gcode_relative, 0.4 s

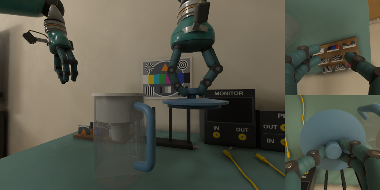R 440 52 199, 0 0 -100, -29 96 0, 17, tips 0 -18 145, 12 17 147, -12 15 146. L 396 446 247, 16 -9 -98, 17 98 -6, 40, tips 0 29 145, 12 -28 146, -12 -28 147. Base. Camera 176 40 183, 89 45 1, 45 -89 0

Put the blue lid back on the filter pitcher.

T1 G91 G1 X-16.1 Y62.2 Z53.1 A0.0 B0.0 C1.4 S2.6
